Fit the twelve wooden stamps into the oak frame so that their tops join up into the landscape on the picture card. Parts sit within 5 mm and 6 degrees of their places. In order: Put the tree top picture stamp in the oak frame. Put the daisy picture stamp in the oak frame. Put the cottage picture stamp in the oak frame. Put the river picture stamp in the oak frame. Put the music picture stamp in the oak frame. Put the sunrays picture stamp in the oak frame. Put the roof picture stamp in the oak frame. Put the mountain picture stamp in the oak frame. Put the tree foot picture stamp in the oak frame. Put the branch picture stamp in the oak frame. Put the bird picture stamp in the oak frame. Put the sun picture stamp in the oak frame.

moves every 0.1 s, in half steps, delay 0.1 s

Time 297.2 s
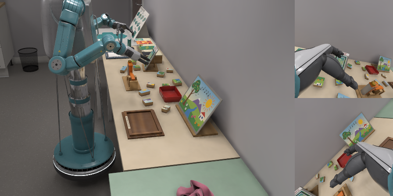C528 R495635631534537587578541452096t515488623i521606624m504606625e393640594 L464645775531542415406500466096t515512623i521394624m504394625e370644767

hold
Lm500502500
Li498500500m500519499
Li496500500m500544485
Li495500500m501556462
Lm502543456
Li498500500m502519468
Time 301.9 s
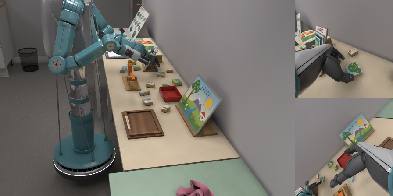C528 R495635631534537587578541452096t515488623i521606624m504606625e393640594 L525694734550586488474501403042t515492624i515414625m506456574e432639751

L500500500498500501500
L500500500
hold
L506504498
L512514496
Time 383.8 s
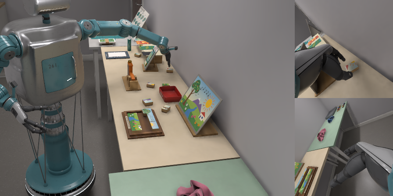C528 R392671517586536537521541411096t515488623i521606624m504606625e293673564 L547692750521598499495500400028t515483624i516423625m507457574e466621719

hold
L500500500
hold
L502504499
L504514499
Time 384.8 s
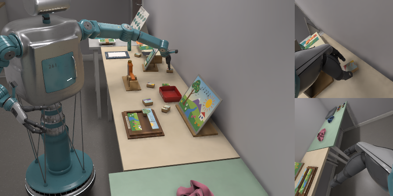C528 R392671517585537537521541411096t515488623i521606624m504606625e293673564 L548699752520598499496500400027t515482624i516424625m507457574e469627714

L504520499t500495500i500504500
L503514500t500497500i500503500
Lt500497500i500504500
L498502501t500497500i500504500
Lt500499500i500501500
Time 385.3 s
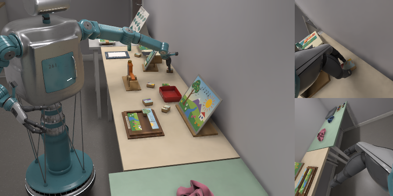C528 R392671517586537537521541411096t515488623i521606624m504606625e293673564 L549703752520598499495500400018t515476624i516430625m507457575e471631710

L500500500t500493499i500506499m500500498
Lt501487497i501511497m500500497
Lt501485496i502514496
L500488500t501484496i502516496m500500497
L500462500m500500497
L502438486m500500497
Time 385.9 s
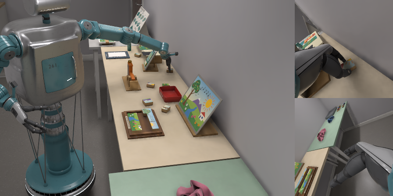C528 R393671517585537537521541411096t515488623i521606624m504606625e293673564 L549702752520598499495500400015t515474624i516431625m507457572e470630711

L505428456m500500497
L508434422500504500500
L509452397500506500500i502515496m500500497
L508470382498508501500
L511482376498510501500m500500497
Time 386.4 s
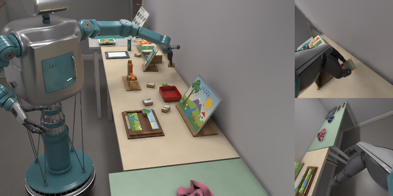C528 R392671517586536537521541411096t515488623i521606624m504606625e293673564 L550686737521598499493501400015t515474624i515431625m507456567e467620717

L508488375498512501500
L505490375498514501500
L502492374500514500500m500499498
L500494374500514500500
L498494375498516501500
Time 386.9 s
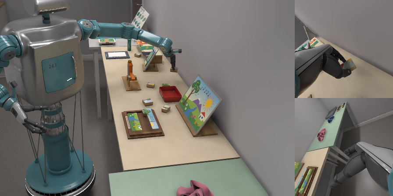C528 R392671517586537537521541411096t515488623i521606624m504606625e293673564 L552682704520598497482501402015t515474624i516431625m507456564e472624711

L496496376498518501500e524514455
L495496375500518500500
L494496376500518500500
L489498377500520500500
L488498378500520500500
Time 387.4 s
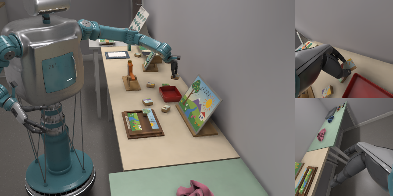C528 R392671517585537537520541411096t515488623i521606624m504606625e293673564 L550681670519598494466500406016t515474624i516431625m507455563e478629698

L486500376500522500500
L485500377497524500500
L482502384498524501500e511508437
L483504396500522500500e508504440
L486508416500518500500
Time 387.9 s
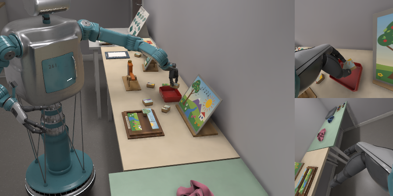C528 R392671517585537537521541411096t515488623i521606624m504606625e293673564 L546681637517598489448500415016t515474624i516431625m507455563e482633680

L488512439500514500500
L493510463499510498500
L497506482
hold
hold
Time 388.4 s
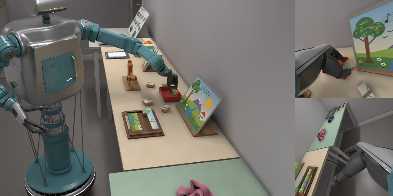C528 R392671517586537537521541411096t515488623i521606624m504606625e293673564 L544683622517598487438500421016t515474624i516431625m507455563e483635671

hold
B501498502
B505491511
B511480523
B518469535
B524460545
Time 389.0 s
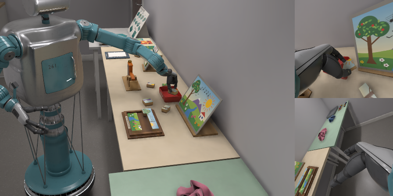C528 R396671514584537540524541412096t515488623i521606624m504606625e295673557 L543683624517598488441500419016t515474624i516431625m507455563e480635671

L500500497501500502500 B528454552
B530450557
B531449560
B532449560
B530452556
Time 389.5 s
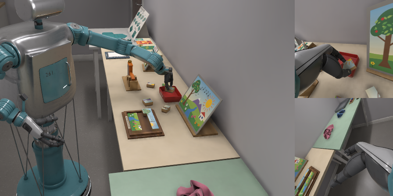C528 R417671494574536556541541419096t515488623i521606624m504606625e309673515 L538683631519598492459500409016t515474624i516431625m507455563e468635664

B526457550
B521464542
B516473532
L500500503 B510483520
B504493509
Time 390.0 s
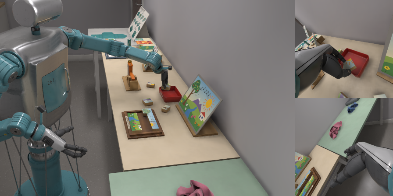C528 R438671480563536569555542428096t515488623i521606624m504606625e329673481 L533683637520598495476500403016t515474624i516431625m507455563e458635657

B501493508
B500483517
B502469531
B504457543
B505448552
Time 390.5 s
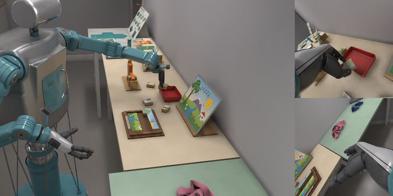C528 R444671477558537573560541431096t515488623i521606624m504606625e334673470 L528683640520598496483500401016t515474624i516431625m507455563e451635654

B506442558
B507440562
B507440562
B507442559
B506447554
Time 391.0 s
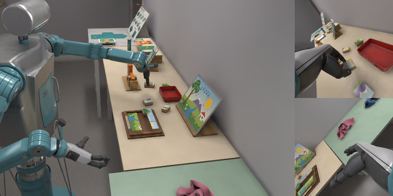C528 R460671465540536584574541447096t515488623i521606624m504606625e355673434 L505683643520598501505500400016t515474624i516431625m507455563e427635640

B505456546
B503466535
B502478523
B501490511
hold
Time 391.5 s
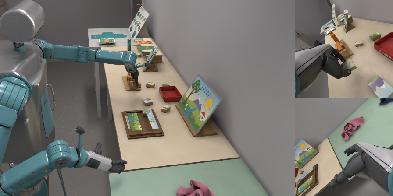C528 R474671459526536589581542459096t515488623i521606624m504606625e375673412 L489683642520598504521500402016t515474624i516431625m507455563e413635627

hold
hold
hold
hold
hold
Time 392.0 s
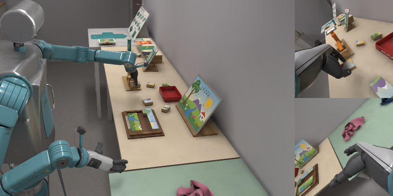C528 R474671459526536589582541460096t515488623i521606624m504606625e375673412 L489683643520598504522500402016t515474624i516431625m507455563e412635627

L521492492
L546484481
L568484460
L578490441
L575494420
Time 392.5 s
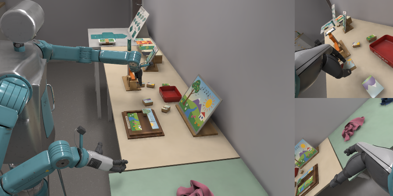C528 R474671459526537589582541460096t515488623i521606624m504606625e375673412 L497681638520598504522500402016t515474624i516431625m507455563e421634620

L568496406502502499500
L552498395
L539500390
L525502385t503484496e533492424
L515502382e527494428
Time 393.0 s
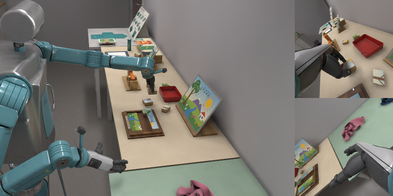C528 R474671459526537589582541460096t515488623i521606624m504606625e375673412 L514680613520598504521500402016t515474624i516431625m507455563e437632597

L505504382e519500434
L495508382
L487510381
L481512383500502500500e506506441
L475518387e507498448
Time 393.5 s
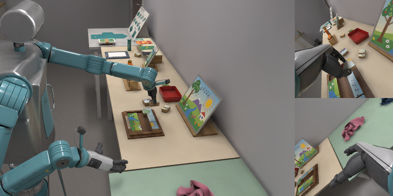C528 R474671459526537589582541460096t515488623i521606624m504606625e375673412 L514681581520598505521500402015t516474624i516431625m507455563e442632579

L469522394e507492452
L467528408t500485496e504494455
L473532426e500502456
L479536451e497514465
L487534472e495516476
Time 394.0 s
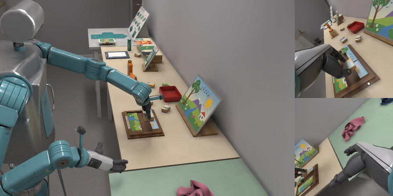C528 R474671459526536589582541460096t515488623i521606624m504606625e375673412 L507688554521598505520501402015t516474624i516431625m507455563e442632566

L495520489e499510488
hold
L500500500
hold
hold
L501506502
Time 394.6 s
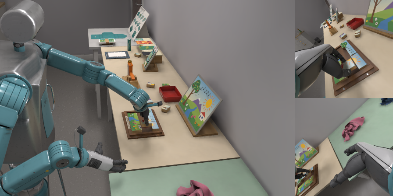C528 R474671459526537589582541460096t515488623i521606624m504606625e375673412 L505693550520598505520501402015t515474624i516431625m507455563e441634563

L503510500500500503500
L503510500
L502508499500500500500
L500510500
L500510500
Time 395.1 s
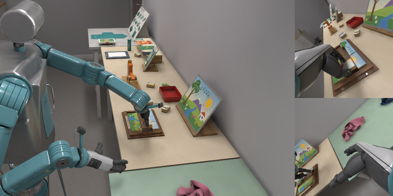C528 R474671459526536589582541460096t515488623i521606624m504606625e375673412 L506695550519598505520501402015t515474624i516431625m507455563e441635561

L500510500
L500510500
L500508500
L500508500
L500510500
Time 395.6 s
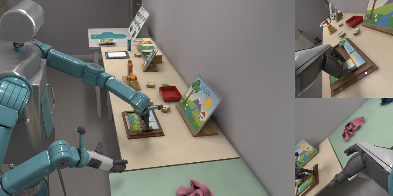C528 R474671459526537589582541460096t515488623i521606624m504606625e375673412 L506697551520598505520501402015t515474624i516431625m507455563e441636559

L500510500
L499508498
L500508497
L502510496
L500510497
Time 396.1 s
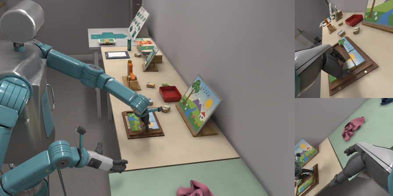C528 R474671459526537589582541460096t515488623i521606624m504606625e375673412 L506700550520598505520501402015t515474624i516431625m507455563e440637558

hold
L500502500
hold
hold
Lt501491498i501508498
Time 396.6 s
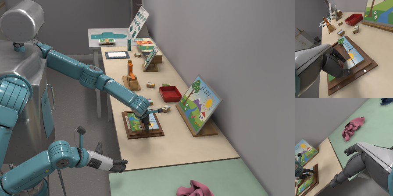C528 R474671459526536589582541460096t515488623i521606624m504606625e375673412 L506701550520598505520501402017t515475624i515430625m507455563e440637556

Lt500499500i500501500
Lt500501500i500499500
Lt500502500i500499500
Lt500502500i500498500
Lt500503500i500498500
Li500498500
Lt500503500i500499500m500501503
Lm500501506
hold
L500494500m500500506
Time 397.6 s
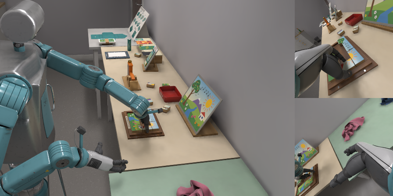C528 R474671459526536589582541460096t515488623i521606624m504606625e375673412 L506701550520598505520501402022t515479624i515427625m507457567e440637556

L500484500m499500506
L503474508
L510466517500504497500
L521466539502514496500t500505500i500495500
L538476572502524493500t500511500i500489500
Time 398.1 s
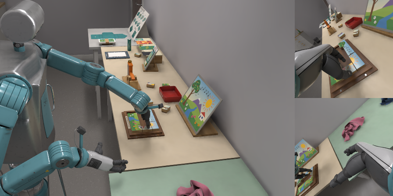C528 R474671459526536589582541460096t515488623i521606624m504606625e375673412 L507695552521598504517501402023t515480624i515427625m506457573e441635561

L550484595502532489500t500512500i500489500m500500501e500488602
L551490607501538487500t500508500e493488612
L546494610501540487500e482492615
L543496613499542486500e472496614
L537498614498544484500e459496614
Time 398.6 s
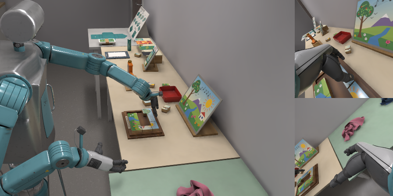C528 R474671459526536589582541460096t515488623i521606624m504606625e375673412 L520692579531595498485502401040t515491624i515415625m506457574e440633587

L528500616495548484500e447494611
L514500614493550483500e436496609
L500502612490552483500e428496602
L488504605488554484500e426494589
L474504596488552487500e431490572
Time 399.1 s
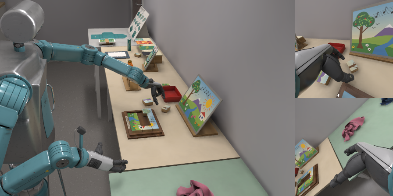C528 R474671459526536589582541460096t515488623i521606624m504606625e375673412 L525691608538589476443502418041t515492624i515415625m506457574e425632616

L465504580487546489500e445488553
L466502562489536491500
L468500548491528491500
L468502541491524494500
L466504538492524496500
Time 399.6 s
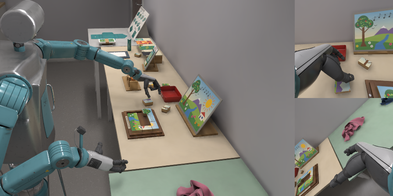C528 R474671459526536589582541460096t515488623i521606624m504606625e375673412 L516692625533583455418501443041t515492624i515415625m506457574e412629629

L459506532493526498500
L458508528493526498500
L464512519492522496500
L473514510493516498500
L485510503
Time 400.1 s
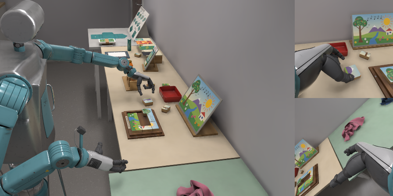C528 R474671459526536589582541460096t515488623i521606624m504606625e375673412 L506694632525578443408500461041t515492624i515415625m506457574e406637630

hold
L500500500
hold
L502502499
L504510492
L507518485
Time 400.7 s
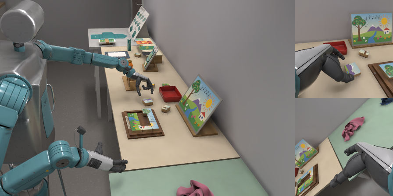C528 R474671459526537589582541460096t515488623i521606624m504606625e375673412 L505695632524578442407500463041t515492624i515415625m506457574e405639630

L507522482500502500500
L507524482t500499500i500501500
L508524484t500494500i500506500m500500499
L506522488t500497500i500503500m501500500
L503518490t500496500i500505500
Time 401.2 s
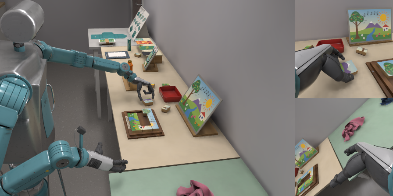C528 R474671459526537589582541460096t515488623i521606624m504606625e375673412 L507701628523578441407500464036t515489624i515418625m506457574e408642626

L501514494t500497500i500505500
hold
Lt500496500i499504500m499500500
Lt500501500i499500500
L500500500t500495499i500506499m500500499
Lt501489498i502512498m500500497
Lt501484498i502516497
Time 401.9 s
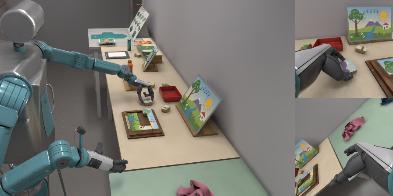C528 R474671459526536589582541460096t515488623i521606624m504606625e375673412 L507703627523578441407500463031t515486624i515423625m506457574e409644625

L500494500m500500497
L500472500t501484498i501516497m500500497
L503446498500498500500m500500497
L512426489500496500500m500500497
L519424479501490502500m500500497
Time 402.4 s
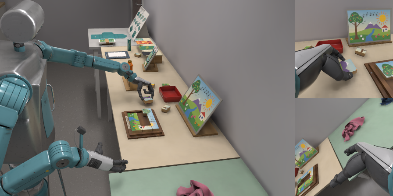C528 R474671459526536589582541460096t515488623i521606624m504606625e375673412 L507698627524578441407500463029t515484624i515425625m506457569e407640628

L522444466501482502500
L520468456500476500500m500500497e502446516
L513484456499476498500
L506490461497478500500
L502496462498478501500m500499498
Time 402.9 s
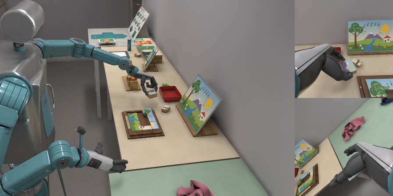C528 R474671459526536589582541460096t515488623i521606624m504606625e375673412 L512685618533578447414501448029t515484624i515425625m506457565e406627633

L501496457498476501500
L497498445498466501500
L496498434500454500500e511536485
L492498424500446497500e529538472
L487498418500442497500e544540455
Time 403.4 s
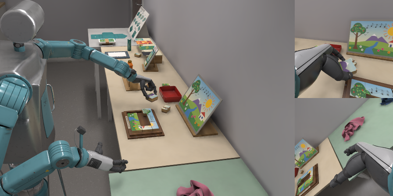C528 R474671459526537589582541460096t515488623i521606624m504606625e375673412 L512684604545578458432499426029t515484624i515425625m506456563e407631632

L480502415502440499500e558542438
L476506413500438500500e567542422
L472512414500438500500e570542406
L470518415500440500500e567542394
L470524425501446502500e552538395
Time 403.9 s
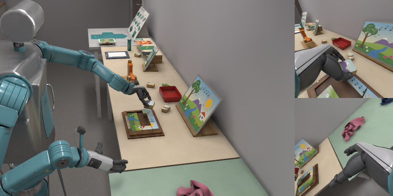C528 R474671459526537589582541460096t515488623i521606624m504606625e375673412 L507685583563577488481500402029t515484624i515425625m506456563e422641615

L472526438501454502500e538534403
L478530457501466502500e522526425
L484532472500478503500t500484497m500499499
L492522486
hold
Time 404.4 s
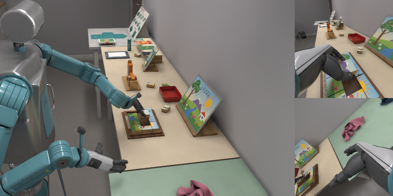C528 R474671459526537589582541460096t515488623i521606624m504606625e375673412 L501692570562577512518500402029t515484624i515425625m506455563e430650593

L500502500500500500500
hold
hold
L503504500
L504508502502498499500
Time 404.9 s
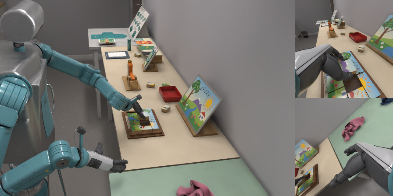C528 R474671459526536589582541460096t515488623i521606624m504606625e375673412 L501693569562578512519500402030t514484624i515425625m506455562e430650592

L503510500
L500510500
L500510500500498500500
L500510500
L500510500
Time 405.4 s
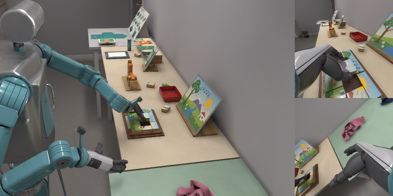C528 R474671459526537589582541460096t515488623i521606624m504606625e375673412 L501696569562577514521501402030t514484624i515425625m506455562e430651590

L498510501
L500508500
L500508500
L500510500
L500510500
